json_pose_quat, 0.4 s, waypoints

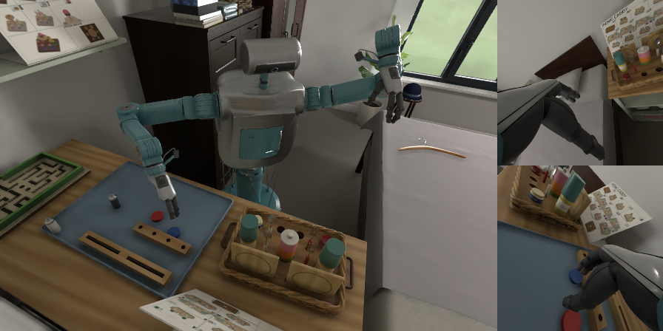R 449 -407 80, 1 0 -100, 96 26 1, 59, tips 15 10 125, 21 83 126, 4 84 126. L 431 321 394, 0 0 -100, -100 0 0, 96, tips 15 12 123, 21 -106 124, 4 -106 125. Base. Camera 1047 -295 778, -73 20 -66, 23 97 4
{"right": {"position": [0.449, -0.407, 0.080], "rotation": [0.001, 0.607, 0.795, 0.003], "gripper": 0.059, "thumb": [0.015, 0.010, 0.125], "index": [0.021, 0.083, 0.126], "middle": [0.004, 0.084, 0.126]}, "left": {"position": [0.431, 0.321, 0.394], "rotation": [0.001, 0.708, -0.707, -0.001], "gripper": 0.096, "thumb": [0.015, 0.012, 0.123], "index": [0.021, -0.106, 0.124], "middle": [0.004, -0.106, 0.125]}, "base": [0.000, 0.000, 0.000]}

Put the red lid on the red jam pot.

{"right": {"position": [0.427, -0.468, 0.053], "rotation": [0.000, 0.510, 0.860, 0.001]}}
